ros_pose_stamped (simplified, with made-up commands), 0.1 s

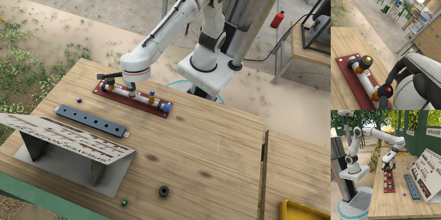R 573 -88 87, -1 0 -100, -67 -74 1, 20, tips 24 37 154, 25 92 156, 9 64 89, -14 61 79, -31 60 72. Camera 946 340 767, -47 -29 -83, -64 76 9
pose: {position: {x: 0.5729, y: -0.0875, z: 0.0870}, orientation: {x: 0.932, y: -0.362, z: -0.002, w: 0.002}}
gripper: {position: 0.0204}
thumb: {thumb_x: 0.0241, thumb_y: 0.0365, thumb_z: 0.1544}
index: {index_x: 0.0249, index_y: 0.0922, index_z: 0.1559}
middle: {middle_x: 0.0092, middle_y: 0.0642, middle_z: 0.0891}
ring: {ring_x: -0.0140, ring_y: 0.0611, ring_z: 0.0794}
little: {little_x: -0.0311, little_y: 0.0595, little_z: 0.0720}

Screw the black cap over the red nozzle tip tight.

pose: {position: {x: 0.5721, y: -0.0889, z: 0.0880}, orientation: {x: 0.991, y: -0.137, z: 0.001, w: -0.001}}
gripper: {position: 0.0254}
thumb: {thumb_x: 0.0233, thumb_y: 0.0332, thumb_z: 0.1553}
index: {index_x: 0.0239, index_y: 0.0973, index_z: 0.1565}
middle: {middle_x: 0.0092, middle_y: 0.0631, middle_z: 0.0972}
ring: {ring_x: -0.0140, ring_y: 0.0589, ring_z: 0.0846}
little: {little_x: -0.0307, little_y: 0.0574, little_z: 0.0767}
